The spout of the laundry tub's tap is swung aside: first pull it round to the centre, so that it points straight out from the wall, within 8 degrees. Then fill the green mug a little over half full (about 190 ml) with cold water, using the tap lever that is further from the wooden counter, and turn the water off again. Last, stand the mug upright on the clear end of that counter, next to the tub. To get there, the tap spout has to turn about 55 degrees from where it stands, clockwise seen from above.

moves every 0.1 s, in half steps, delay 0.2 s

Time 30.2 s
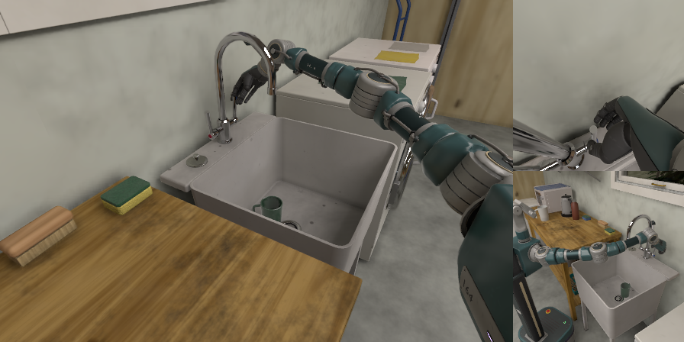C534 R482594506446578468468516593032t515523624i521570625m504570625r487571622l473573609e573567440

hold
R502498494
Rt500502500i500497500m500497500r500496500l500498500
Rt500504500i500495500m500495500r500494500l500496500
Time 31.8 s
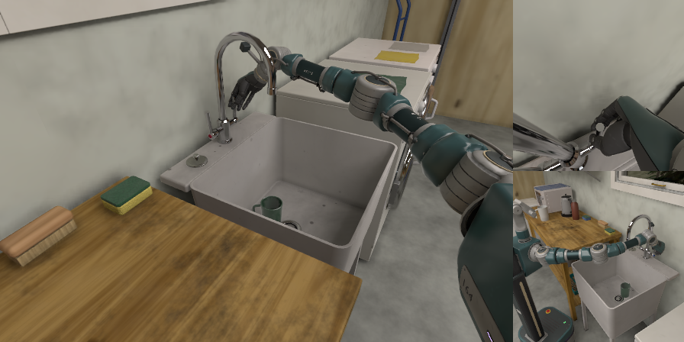C534 R479598505446578468468516593006t516535625i521553626m504559625r487551621l472554610e573569440

Rt501512496i499492497m501496499r500498500l501498500
Rt503523489i499486493m501493497
Rt504531484i498483492m501491496
Rt505533482i498484492m500490495
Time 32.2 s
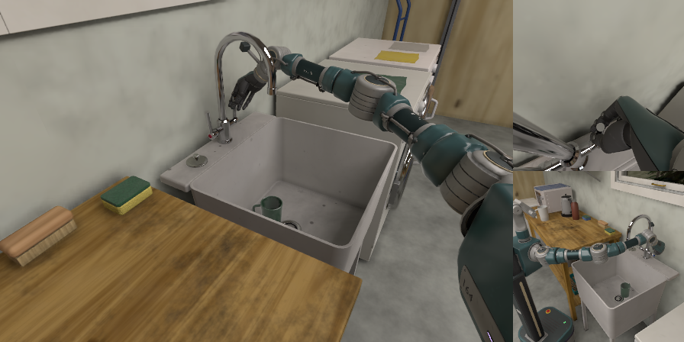C534 R478598505446578468468516593001t515538624i521549625m504559625r487550621l472552610e573568440

Rt506535480i496484491m500488494
Rt506537478i497481490m500487494
R504498499i498479489r501498500
R509498499499502502500t507538478m501486494l500499500
R521500492503502505500r501497500
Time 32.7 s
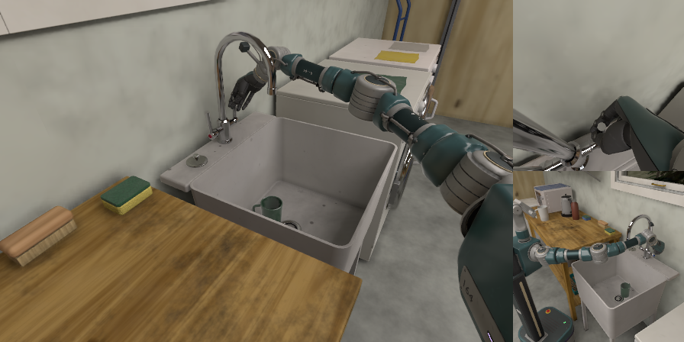C534 R478598504446578469468516593000t515540623i521547624m504559625r487550621l473551610e573568440

R536504484503500509500t507538477
R551510476505500512500t506537478i497476487m502484492
R560518474505502510500t506537477m501485493
R560528476504502507500
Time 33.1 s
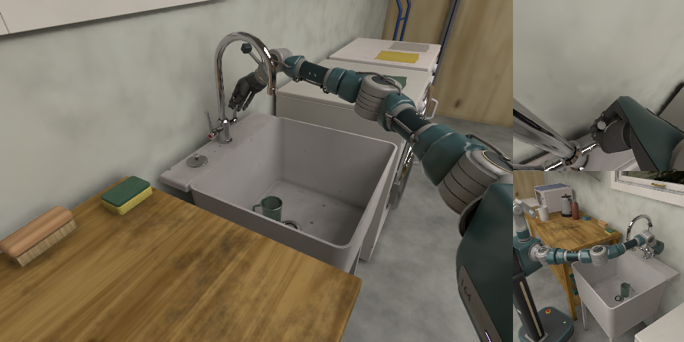C534 R479598503444577470467512594000t515542623i521550625m503561626r488548622l473550610e580570442

R551534482502502507500
R541530490
hold
hold
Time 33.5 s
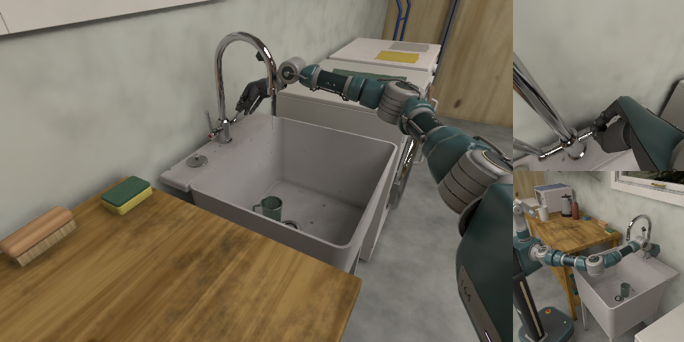C534 R486600498436573475467503594001t514544622i522550625m503570628r488547621l473550610e596575444

hold
hold
hold
hold
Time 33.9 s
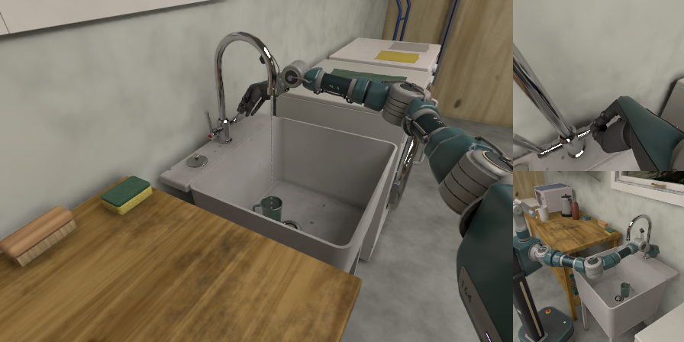C534 R487601498435572476467502594001t514544622i522550626m502571628r488547621l473550610e598576444

hold
hold
hold
hold
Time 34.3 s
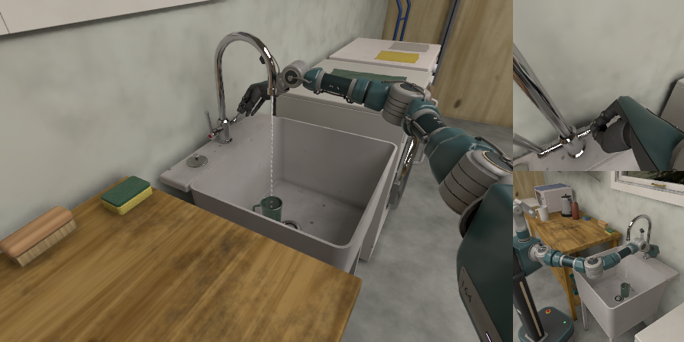C534 R487601498435572476467502594001t514544622i522550626m502571628r488547621l473550610e598576444

hold
hold
hold
hold
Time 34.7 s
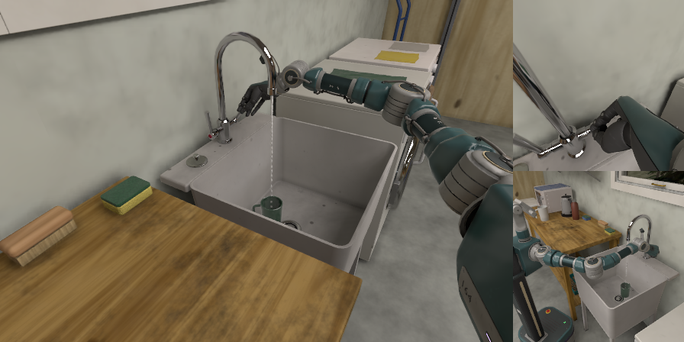C534 R487601498435572476467502594001t514544622i522550626m502571628r488547621l473550610e598576444

hold
hold
hold
hold
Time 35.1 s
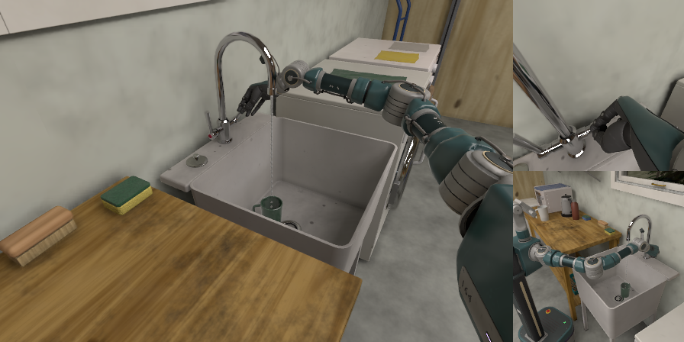C534 R487601498435572476467502594001t514544622i522550626m502571628r488547621l473550610e598576444

hold
hold
hold
hold
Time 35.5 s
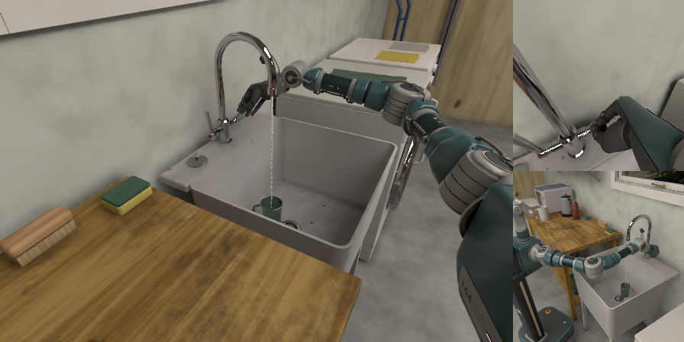C534 R487601498435572476467502594001t514544622i522550626m502571628r488547621l473550610e598576444

hold
hold
hold
hold
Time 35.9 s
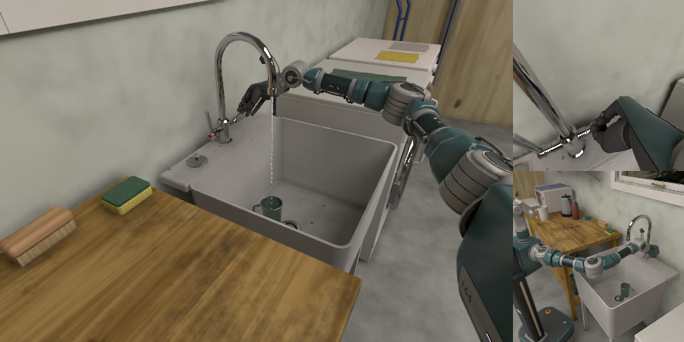C534 R487601498435572476467502594001t514544622i522550626m502571628r488547621l473550610e598576444

hold
hold
hold
hold
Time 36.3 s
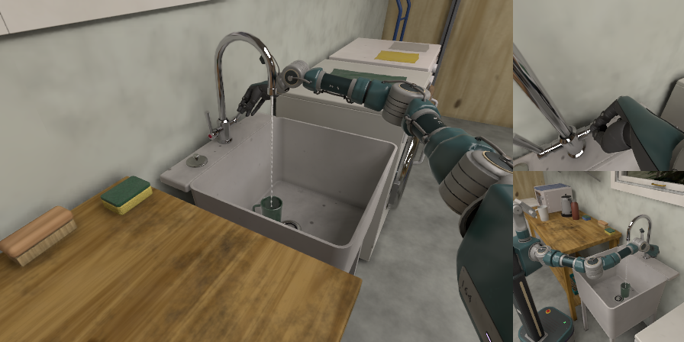C534 R487601498435572476467502594001t514544622i522550626m502571628r488547621l473550610e598576444

hold
hold
hold
hold
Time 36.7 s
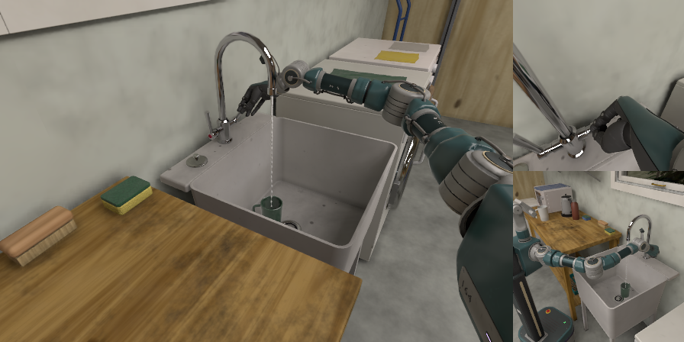C534 R487601498435572476467502594001t514544622i522550626m502571628r488547621l473550610e598576444

hold
hold
hold
hold
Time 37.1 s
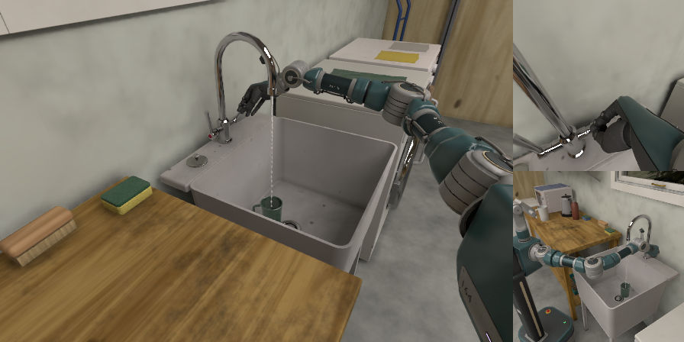C534 R487601498435572476467502594001t514544622i522550626m502571628r488547621l473550610e598576444

hold
hold
hold
hold
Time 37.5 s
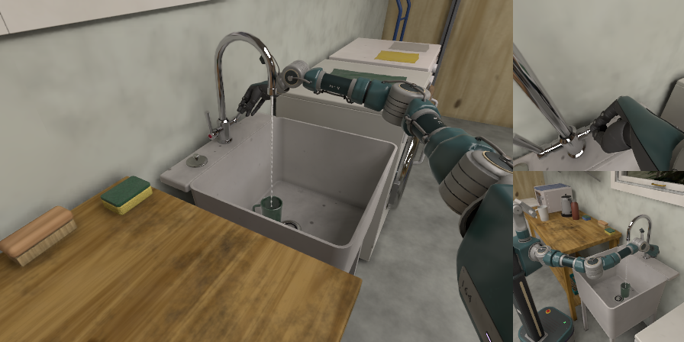C534 R487601498435572476467502594001t514544622i522550625m502571628r488547621l473550610e598576444

hold
hold
hold
hold
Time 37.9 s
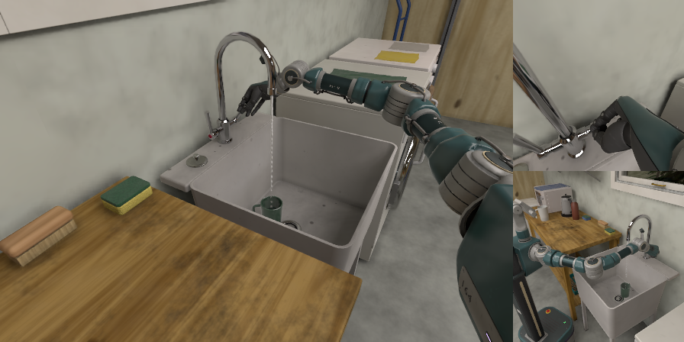C534 R487601498435572476467502594001t514544622i522550625m502571628r488547621l473550610e598576444

hold
hold
hold
hold
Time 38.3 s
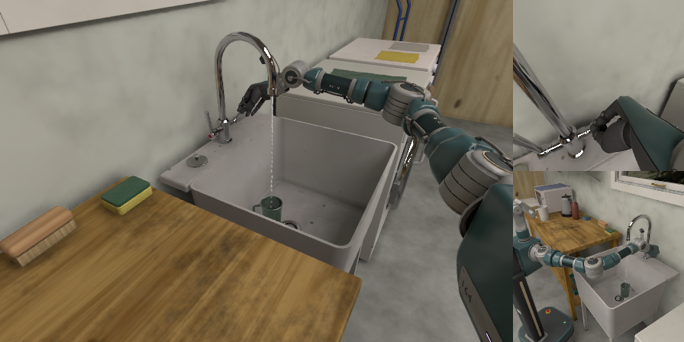C534 R487601498435572476467502594001t514544622i522550625m502571628r488547621l473550610e598576444

hold
hold
hold
hold
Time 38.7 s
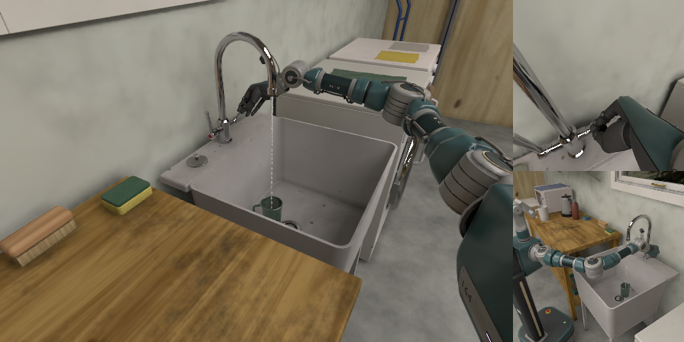C534 R487601498435572476467502594001t514544622i522550625m502571628r488547621l473550610e598576444

hold
hold
hold
hold
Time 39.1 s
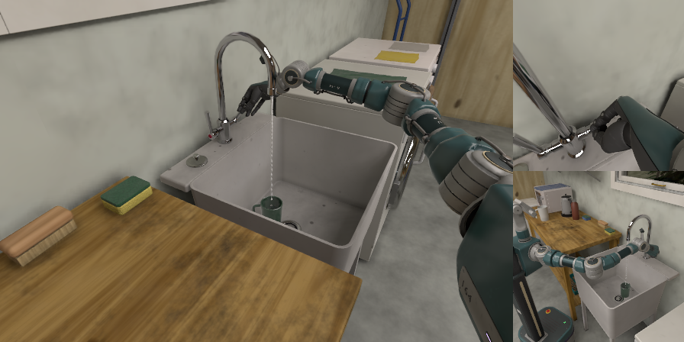C534 R487601498435572476467502594001t514544622i522550625m502571628r488547621l473550610e598576444

hold
hold
R518516503
R505506510491500489500
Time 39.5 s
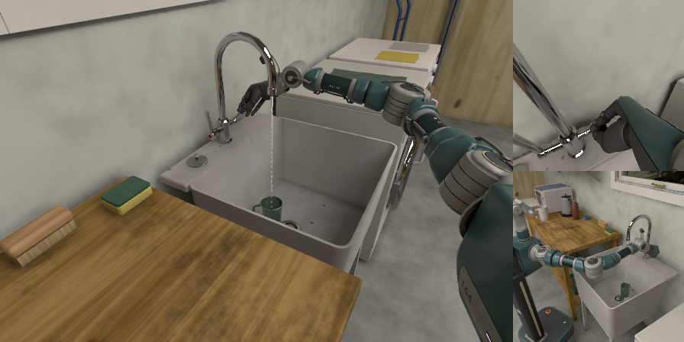C534 R487601498435572476467502594001t514544622i522550625m502571628r488547621l473550610e598576444

R490494520486500483500
R475486528484500483500
R461482532486500485500i497481490m503479492r499501500
R454488534488498490500i497480489m503480492
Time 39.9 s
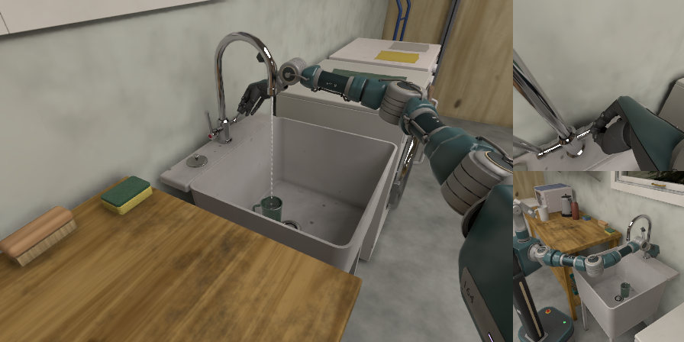C534 R486601499439575474467506594001t512541623i521546624m502568628r488547621l473550610e593574444

R457498531492498493500
R475506521
Rr500503502
hold
